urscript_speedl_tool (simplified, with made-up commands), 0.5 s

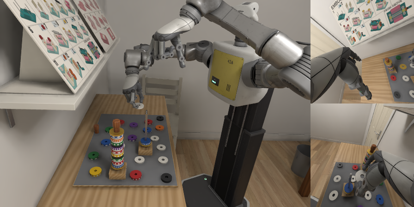R -54 442 889, 33 94 -8, -34 4 -94, 25, tips 15 21 122, 17 76 124, 7 48 70, -11 46 62. L 38 179 653, 0 100 0, 92 0 40, 74, tips 9 10 133, 16 -112 134, 7 -47 80, -11 -43 71. Base. Camera 1569, 2 44 90, 100 -5 0

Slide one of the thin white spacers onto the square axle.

right: speedl(in_tool([0.044, 0.000, 0.020, -0.05, 0.09, -0.02]), a=5)
right: rq_move(232)
right: set_thumb([0.000, 0.000, 0.000])
right: set_index([0.000, 0.000, 0.000])
right: set_middle([0.000, 0.000, 0.000])
right: set_ring([0.000, 0.000, 0.000])
left: speedl(in_tool([0.000, 0.000, 0.000, 0.00, 0.00, 0.00]), a=5)
left: rq_move(74)
left: set_thumb([0.000, 0.000, 0.000])
left: set_index([0.000, 0.000, 0.000])
left: set_middle([0.000, 0.000, 0.000])
left: set_ring([0.000, 0.000, 0.000])
set_base([0.000, 0.000, 0.000])
